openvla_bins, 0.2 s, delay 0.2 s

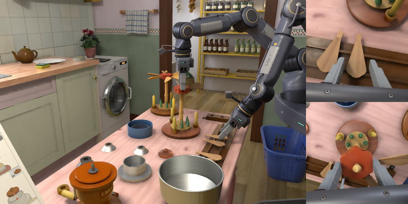R 124 -72 1086, 2 95 32, 0 -32 95, 59. L 285 127 1039, -52 73 44, 34 -29 89, 48. Base. Camera 482, -1 -95 -31

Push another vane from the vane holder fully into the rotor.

128 128 128 128 128 128 115 128 129 129 128 128 128 111 128 128 128
